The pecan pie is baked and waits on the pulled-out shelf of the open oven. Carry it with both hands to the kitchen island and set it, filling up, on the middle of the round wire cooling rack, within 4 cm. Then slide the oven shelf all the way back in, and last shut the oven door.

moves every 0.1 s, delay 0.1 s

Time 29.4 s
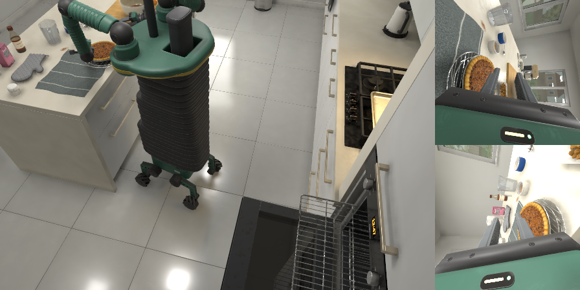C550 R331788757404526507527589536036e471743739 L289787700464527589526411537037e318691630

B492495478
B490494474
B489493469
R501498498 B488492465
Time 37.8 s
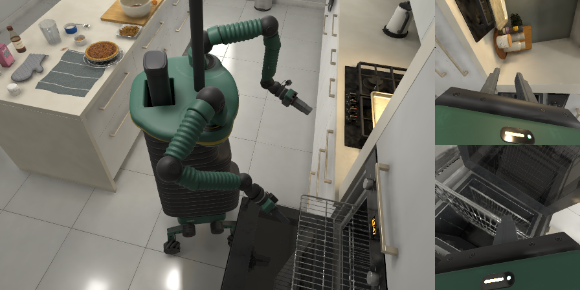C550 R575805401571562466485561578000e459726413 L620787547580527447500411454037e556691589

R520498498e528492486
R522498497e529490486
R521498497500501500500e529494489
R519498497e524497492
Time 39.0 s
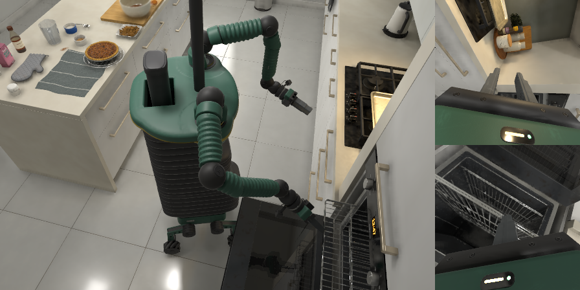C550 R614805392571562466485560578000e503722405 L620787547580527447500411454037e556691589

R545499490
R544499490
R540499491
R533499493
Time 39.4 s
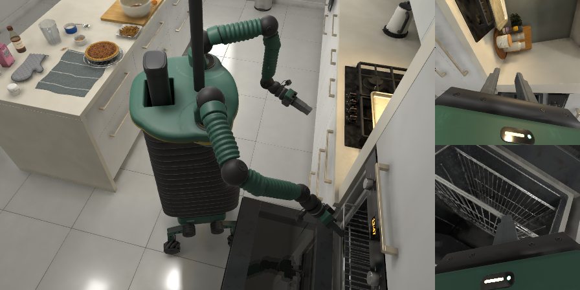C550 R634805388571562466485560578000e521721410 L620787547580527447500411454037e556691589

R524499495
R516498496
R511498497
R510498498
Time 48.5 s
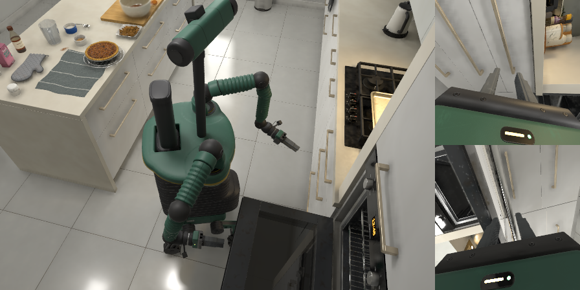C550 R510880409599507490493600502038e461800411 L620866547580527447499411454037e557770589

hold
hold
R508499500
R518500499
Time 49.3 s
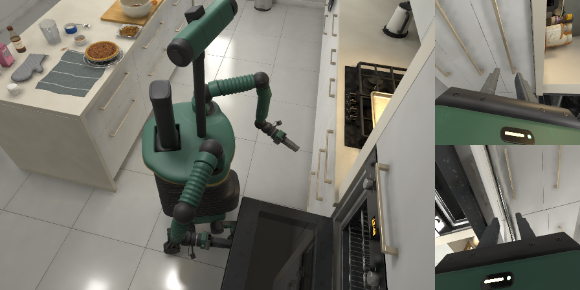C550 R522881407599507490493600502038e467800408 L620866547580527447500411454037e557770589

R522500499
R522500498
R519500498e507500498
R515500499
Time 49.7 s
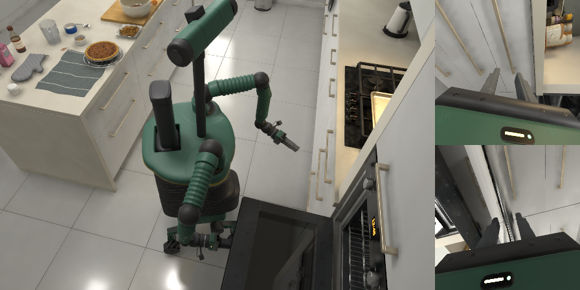C550 R532882407599507490493600502038e472800407 L620866547580527447500411454037e557770589

R508499500
hold
hold
R498499501500500500462
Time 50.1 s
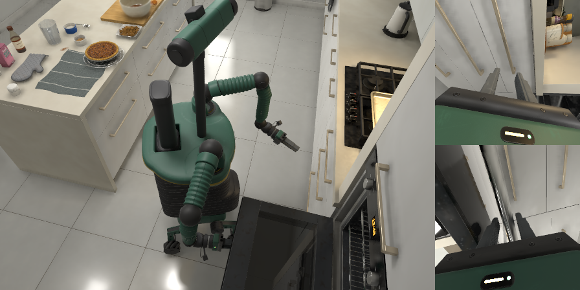C550 R534882406599507490493600502038e473799407 L620866547580527447499411454037e557770589

hold
hold
hold
hold
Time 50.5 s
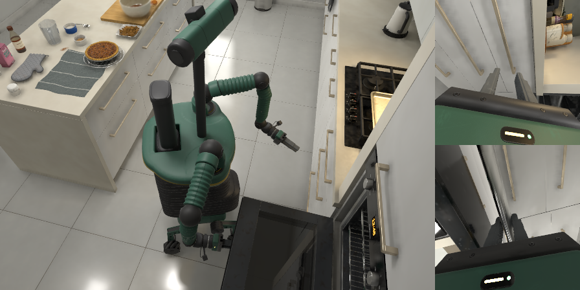C550 R534883406599507490493600502022e473800407 L620866547580527447500411454037e557770589

hold
R499488501
R499478501
R499467501
R499459501499500498500
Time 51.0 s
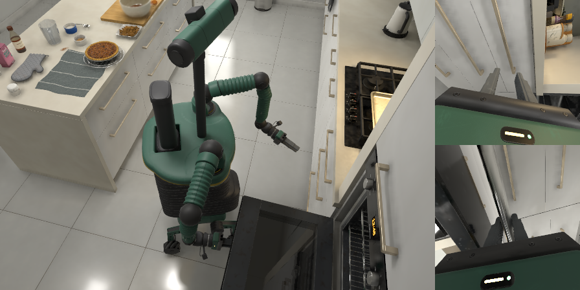C550 R534877407599510490490599502022e473792406 L620866547580527447500411454037e557770589

R501452500e501459499 Le500500500
R503444500499499498500e503453501
R506440499e506449504
R509439498499499498500e509449508
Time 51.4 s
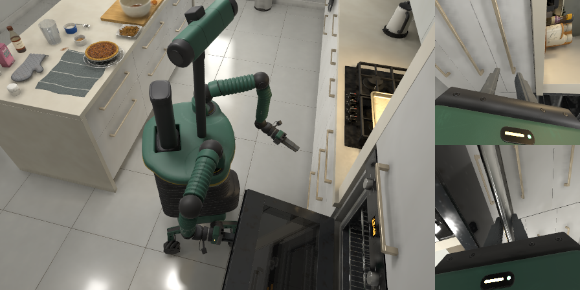C550 R534857406599512490488599503022e475771406 L620866547580527447499411454037e557770589

R512441497e510450512 L499499501
R515441497499500498500
R518442496499500497500
R521443495
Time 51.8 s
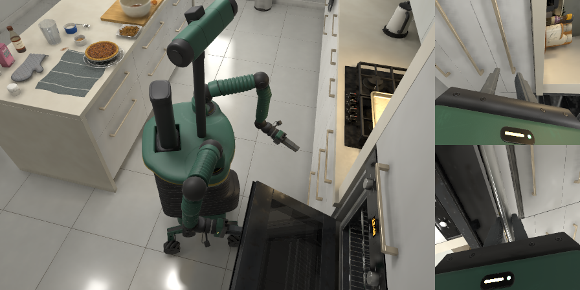C550 R539836405598515490485599504022e481748413 L620865547580527447499411454037e556770589

R524445494499499497500
R526446494
R529447493499500497500
R531449493499500497500
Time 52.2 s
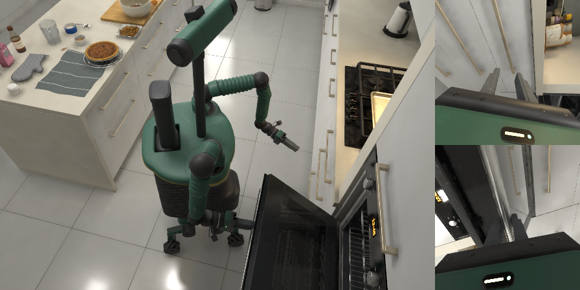C550 R548815403598515491485599504022e489729426 L620866547580527447499411454037e556770589

R533451492499500498500
R535453492
R538453491499500498500
R539455491
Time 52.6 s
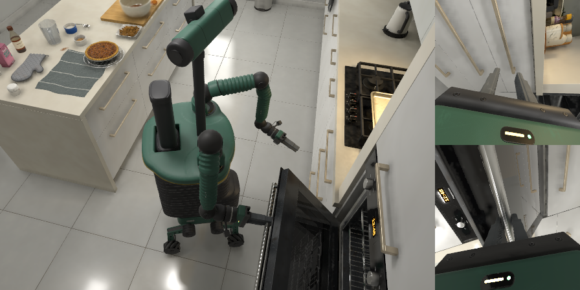C550 R562798400598518491483598504022e495717443 L620865547580527447499411454037e557770589

R541458490499500497500
R542460490499500498500
R544462490
R546464490499500498500
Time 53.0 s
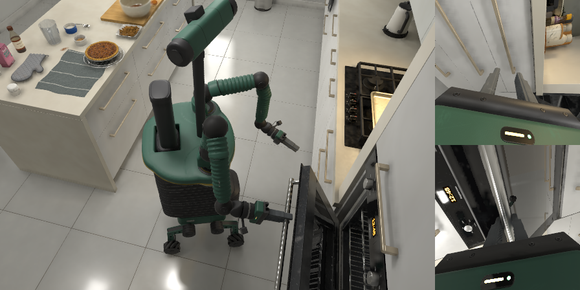C550 R579783396598519490482598505022e499712453 L620866547580527447499411454037e557770589

R546467490
R546470490499499499500e508503496
R546473490
R545475490499500498500
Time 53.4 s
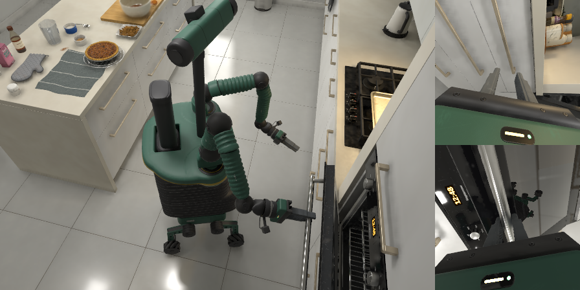C550 R598773391597521491479598505022e502712454 L620866547580527447499411454037e557770589

R541479491
R535483493
R528486495499500498500
R523488496
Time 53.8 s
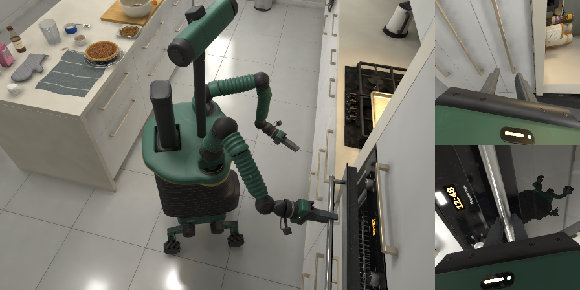C550 R613767387597521490479598505022e507714450 L620866547580527447500411454037e557770589

R519490497
R514491498
R508492500
R505493501
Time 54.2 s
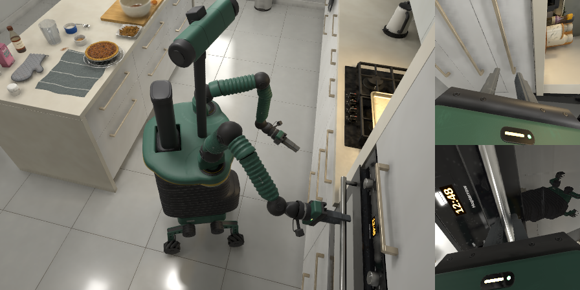C550 R622765385597521490480598505022e511716447 L620866547580527447500411454037e556770589

R504494501500499500500
R504494501
R504494501
R505493501
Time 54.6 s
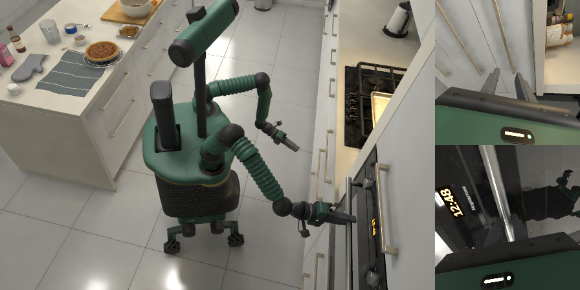C550 R625765384597522491479598505021e512718446 L620866547580527447499411454037e556770589

R506493501
hold
hold
R500496501500500500500
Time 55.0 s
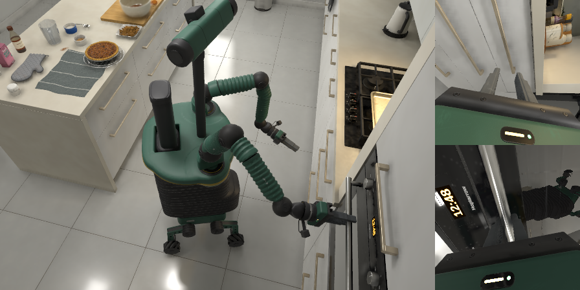C550 R625765384597522491479598505021e513718445 L620865547580527447499411454037e556770589

hold
hold
hold
R501499501500500500523
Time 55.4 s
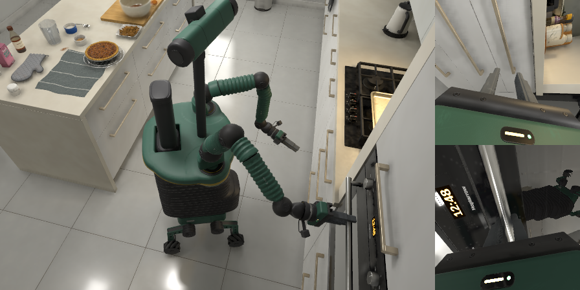C550 R625765384597522491478598505021e513718446 L620866547580527447499411454037e556770589

hold
hold
R498499500
R495497500
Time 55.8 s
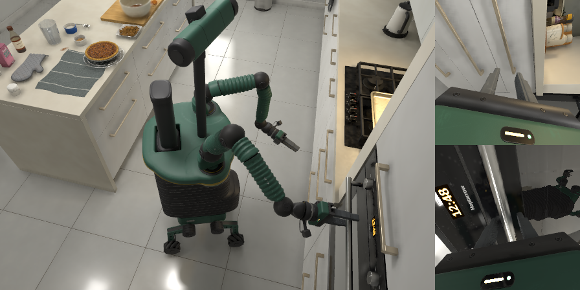C550 R626765384597522491478598505044e513718445 L620866547580527447500411454037e557770589

R489494501499500499500
R480491502
R469489503500500499500
R459488505
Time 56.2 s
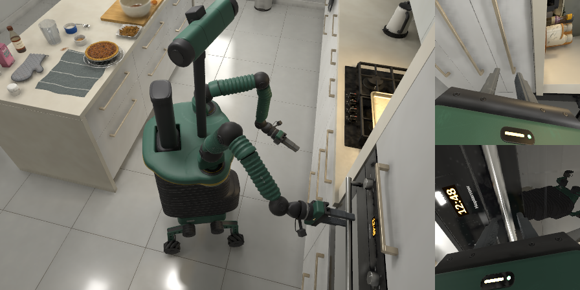C550 R618763384597521490480598505044e509716449 L620866547580527447500411454037e557770589

R453488506
R452488505
R455489505
R461491504
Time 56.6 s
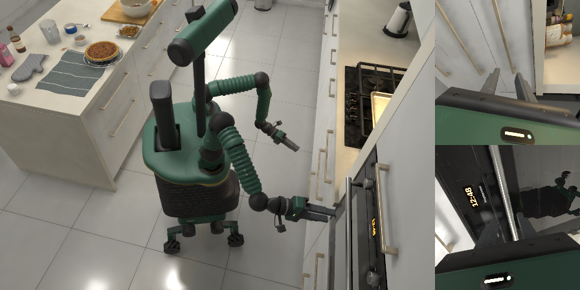C550 R599758386597520490480598505044e502711457 L620866547580527447499411454037e556770589

R470493503
R480495503
R490496502
hold
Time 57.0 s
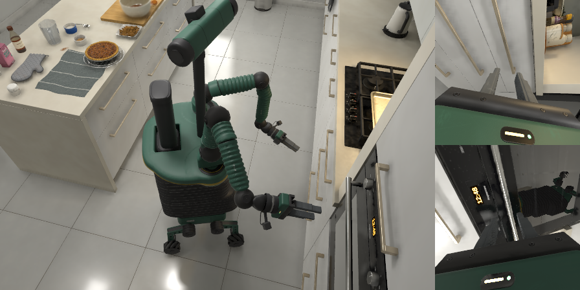C550 R590757387597521491480598505044e499710460 L620866547580527447499411454037e556770589

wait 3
R498498501
R498498502
hold
hold
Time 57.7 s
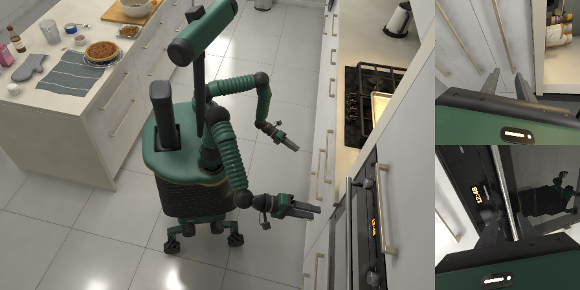C550 R590757387597521491480598505044e499710461 L620866547580527447499411454037e556770589

hold
hold
hold
hold
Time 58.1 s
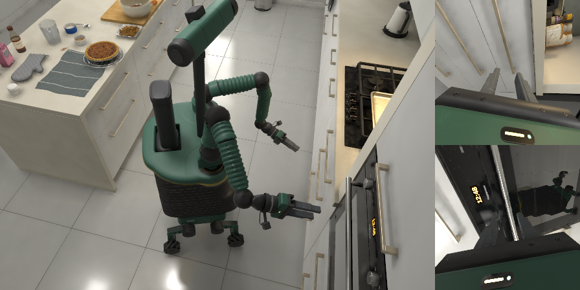C550 R590757387597521491480598505044e499710461 L620866547580527447499411454037e556770589

hold
hold
hold
hold
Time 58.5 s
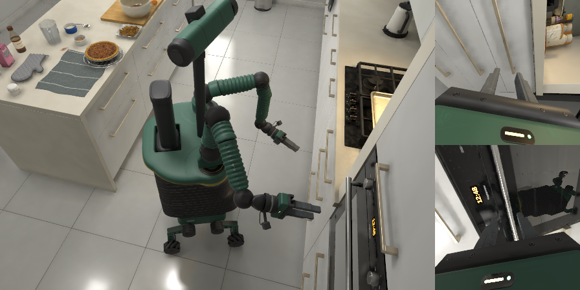C550 R590757387597521491480598505044e499710461 L620866547580527447499411454037e556770589

hold
hold
hold
hold
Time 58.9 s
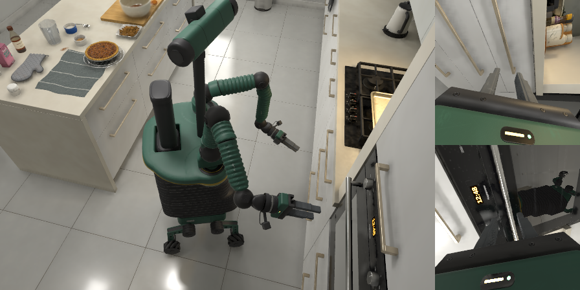C550 R590757387597521491480598505044e499710461 L620866547580527447499411454037e556770589

hold
hold
hold
hold
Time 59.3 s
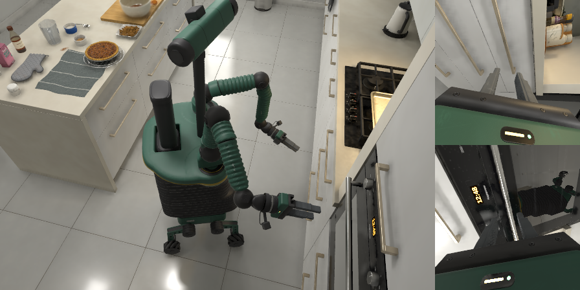C550 R590757387597521491480598505044e499710461 L620866547580527447499411454037e556770589

done
